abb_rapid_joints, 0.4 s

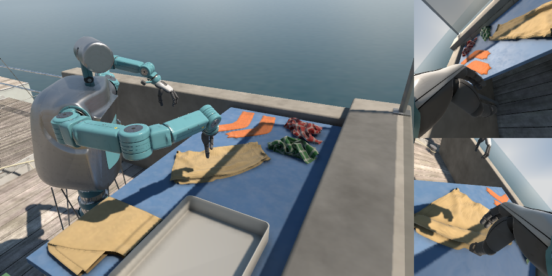R joints 104 35 -92 77 120 -64 -49, 574 -118 150, 0 0 -100, 10 100 0, 54, tips 15 13 125, 21 81 125, 4 81 126. L joints 73 120 -66 135 91 -44 13, 354 431 159, 0 0 -100, -99 15 0, 54, tips 15 -12 125, 21 -81 126, 4 -81 125. Torso joints 231. Base. Camera 562 -1180 752, 1 89 -46, 100 -2 -3
T_ROB_R: MoveAbsJ [104.4,34.7,-92.2,76.7,119.6,-63.8,-48.6], vmax, fine, tool0;
T_ROB_R: g_MoveTo 53.6;
T_ROB_R: Set_thumb [15.0,12.6,124.6];
T_ROB_R: Set_index [21.2,81.0,125.2];
T_ROB_R: Set_middle [3.9,81.2,125.6];
T_ROB_L: MoveAbsJ [73.4,119.8,-66.3,134.9,91.3,-43.7,12.5], vmax, fine, tool0;
T_ROB_L: g_MoveTo 53.7;
T_ROB_L: Set_thumb [15.2,-12.4,124.6];
T_ROB_L: Set_index [21.0,-80.9,125.6];
T_ROB_L: Set_middle [4.2,-81.3,125.4];
Set_torso [231.2];
Set_base [0.0,0.0,0.0];

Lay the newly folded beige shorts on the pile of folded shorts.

T_ROB_R: MoveAbsJ [105.2,36.3,-94.6,80.4,114.3,-57.0,-35.9], vmax, fine, tool0;
T_ROB_R: g_MoveTo 53.9;
T_ROB_R: Set_thumb [15.2,12.6,124.5];
T_ROB_R: Set_index [21.2,80.7,125.9];
T_ROB_R: Set_middle [4.0,81.3,125.5];
T_ROB_L: MoveAbsJ [69.3,105.3,-59.0,132.6,79.0,-50.8,28.5], vmax, fine, tool0;
T_ROB_L: g_MoveTo 54.3;
T_ROB_L: Set_thumb [15.4,-12.0,124.6];
T_ROB_L: Set_index [20.9,-81.1,125.6];
T_ROB_L: Set_middle [4.3,-81.4,125.4];
Set_base [0.1,0.0,0.0];
